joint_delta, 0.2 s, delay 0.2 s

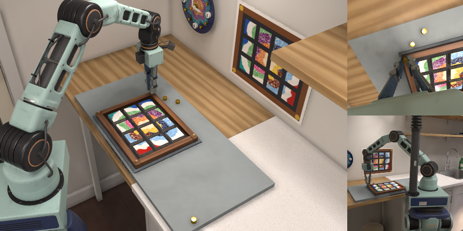R joints -54 47 -2 74 1 58 28, 394 483 73, 0 0 -100, 42 -91 0, 16. Torso joints 419. Base. Camera 305 -756 1000, 11 75 -65, 99 -14 0

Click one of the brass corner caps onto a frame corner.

R499505500507499484501484 B500500500
